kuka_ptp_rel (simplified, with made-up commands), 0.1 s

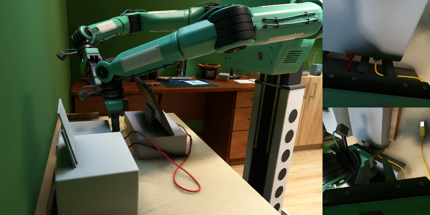R joints 85 47 -96 83 -52 56 -157, 672 -185 174, 2 69 -72, -3 -72 -69, 28. L joints 84 -2 -111 57 -80 72 41, 653 -65 37, -7 2 -100, -30 -95 0, 27. Torso joints 684. Camera 988 693 372, -53 -80 -28, -84 55 4

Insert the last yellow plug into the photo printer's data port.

R: PTP_REL {A1 0.08, A2 -0.05, A3 -0.10, A4 0.02, A5 -0.21, A6 -0.06, A7 0.10}
L: PTP_REL {A1 0.44, A2 0.15, A3 0.19, A4 0.37, A5 0.17, A6 0.32, A7 0.14}
